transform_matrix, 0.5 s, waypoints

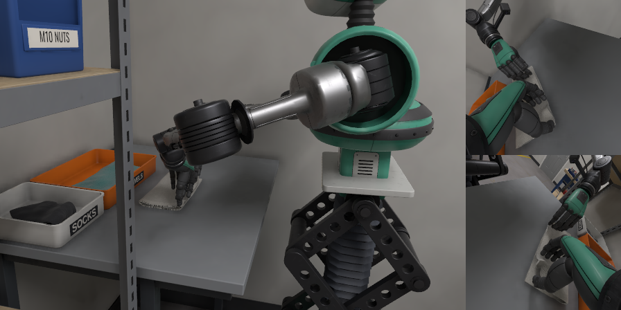R 465 -192 30, 5 3 -100, -6 100 3, 46, tips 15 16 124, 21 77 125, 4 78 125, -12 77 122, -27 80 110. L 442 -6 32, 5 0 -100, -2 100 0, 46, tips 15 -16 124, 21 -77 125, 4 -77 125, -12 -78 121, -28 -80 109. Base. Camera 106 942 470, 20 -94 -29, -97 -22 5
right matrix: -0.997 -0.065 0.052 0.465 -0.063 0.997 0.033 -0.192 -0.054 0.030 -0.998 0.030; gripper: 0.046; thumb: 0.015 0.016 0.124; index: 0.021 0.077 0.125; middle: 0.004 0.078 0.125; ring: -0.012 0.077 0.122; little: -0.027 0.080 0.110
left matrix: -0.998 -0.020 0.053 0.442 -0.020 1.000 0.005 -0.006 -0.053 0.004 -0.999 0.032; gripper: 0.046; thumb: 0.015 -0.016 0.124; index: 0.021 -0.077 0.125; middle: 0.004 -0.077 0.125; ring: -0.012 -0.078 0.121; little: -0.028 -0.080 0.109
base: 0.000 0.000 0.000

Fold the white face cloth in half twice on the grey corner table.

right matrix: -0.987 0.162 0.016 0.455 0.162 0.985 0.066 -0.232 -0.005 0.067 -0.998 0.086; gripper: 0.047; index: 0.021 0.078 0.125; ring: -0.012 0.077 0.121
left matrix: -0.984 -0.178 0.006 0.438 -0.179 0.984 -0.029 0.035 -0.001 -0.029 -1.000 0.090; middle: 0.004 -0.078 0.125; little: -0.027 -0.080 0.109
